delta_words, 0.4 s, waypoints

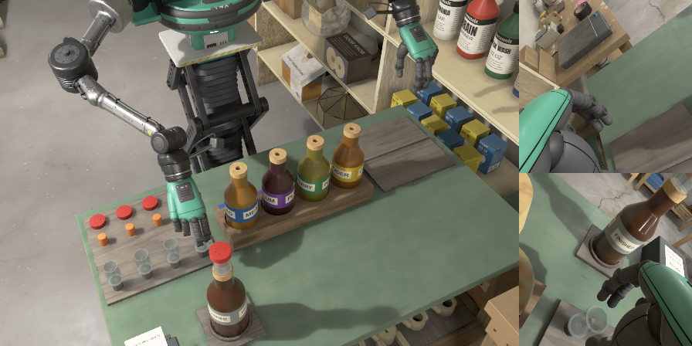R -169 940 744, -2 100 0, 35 1 -94, 43, tips 15 18 124, 24 76 125, 6 76 125, -10 40 66, -22 39 60. L 357 786 1093, -1 100 0, -48 0 88, 53, tips 15 -13 124, 24 -80 126, 7 -81 125, -10 -40 66, -22 -40 59. Base. Camera 1043, -2 71 70, 100 3 0

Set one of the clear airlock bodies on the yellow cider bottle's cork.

R left 1 down 16 tipaway 0 close 4t500502500i500498500m500498500r500500500l500499500 L right 0 close 1t500500500i500500500m500500500r500500500l500500500 B500500500
